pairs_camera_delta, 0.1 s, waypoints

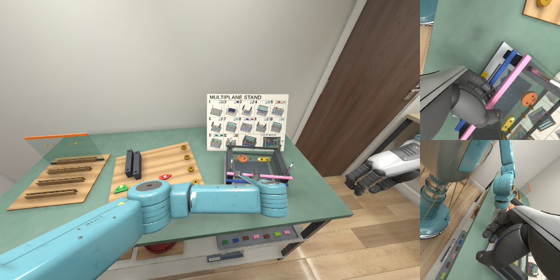R 390 122 364, 0 77 63, -100 -3 3, 26, tips 16 26 125, 24 67 126, 6 68 126. L 172 133 557, 27 -46 85, 9 -86 -49, 20, tips 15 -29 124, 24 -63 126, 6 -65 126. Base. Head 4 39. Camera 557, 0 -77 -63

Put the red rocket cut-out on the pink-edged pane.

R: position x=+0 y=+0 z=+0 rotation rx=-0.2 ry=-0.1 rz=+0.0 grip=+1 thumb thumb_x=+0 thumb_y=+0 thumb_z=+0 index index_x=+0 index_y=+1 index_z=+0 middle middle_x=+1 middle_y=+0 middle_z=+0 | L: position x=+0 y=+1 z=-1 thumb thumb_x=+0 thumb_y=+0 thumb_z=+0 index index_x=+0 index_y=+0 index_z=+0 middle middle_x=+0 middle_y=+0 middle_z=+0 | base forward=+0 left=+0 turn_left=+0.0 | head pan=+0.8 tilt=+0.4
